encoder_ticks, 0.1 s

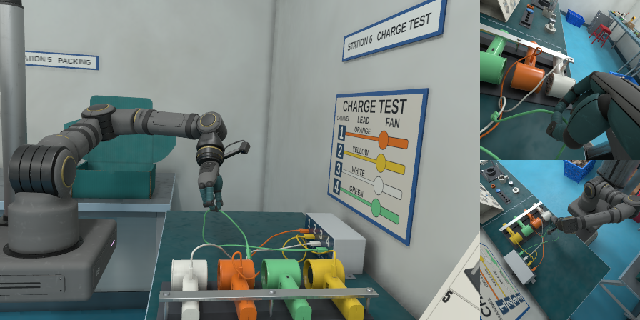R joints -83 71 -97 111 -148 -75 -81, 420 -5 125, 25 -12 -96, -45 -89 -1, 0, tips 14 33 91, 16 43 93, 6 38 53. Torso joints 445. Base. Camera 345 -799 356, 15 98 -14, 99 -14 5
1103,2852,949,3312,365,1194,1128,0,14,33,91,16,43,93,6,38,53,445,0,0,2048

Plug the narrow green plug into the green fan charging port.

1106,2854,950,3305,363,1179,1136,0,15,41,87,18,35,87,6,37,54,445,0,0,2048
